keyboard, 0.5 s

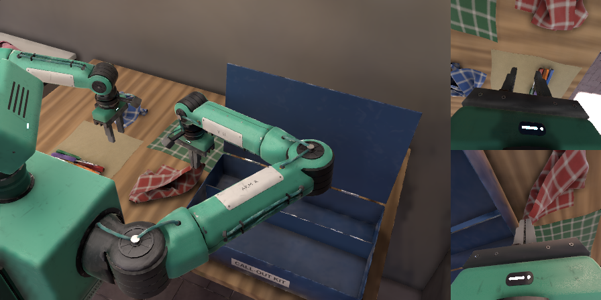R -84 922 905, 0 100 1, -82 -1 57, 2. L -339 908 1020, 0 100 1, -42 1 -91, 39. Base. Camera 1041, 0 69 72, 100 -1 0

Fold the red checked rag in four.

R> x2 L> d51 f24 s8 k2 l4
